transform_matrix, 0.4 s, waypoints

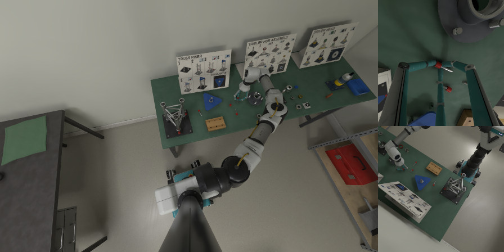R 543 -619 813, -5 2 -100, -91 42 5, 14, tips 0 -22 200, 8 3 200, -9 3 200. Base. Camera 55 -29 1865, 34 -11 -93, -31 -95 -1
matrix: -0.422 -0.905 -0.048 0.543 -0.906 0.422 0.023 -0.619 -0.001 0.053 -0.999 0.813; gripper: 0.014; thumb: 0.000 -0.022 0.200; index: 0.008 0.003 0.200; middle: -0.009 0.003 0.200
base: 0.000 0.000 0.000

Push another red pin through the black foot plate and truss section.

matrix: -0.422 -0.905 -0.049 0.548 -0.906 0.422 0.024 -0.613 -0.001 0.054 -0.999 0.832; gripper: 0.001; thumb: 0.000 -0.019 0.199; index: 0.000 0.000 0.197; middle: 0.000 0.000 0.196
